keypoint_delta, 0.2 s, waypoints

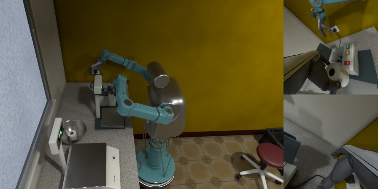R -327 1070 1652, 9 99 -10, -99 10 12, 96, tips 15 -12 123, 21 106 124, 4 106 125. L -153 1068 1387, -1 100 0, 78 1 -63, 36, tips 15 -12 125, 15 -80 126, 6 -44 63. Camera 2178, 5 61 79, 100 -9 0

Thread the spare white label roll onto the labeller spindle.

R500500500501499500501500498 L424505599484500512510498496t501473495i503527494m500500500
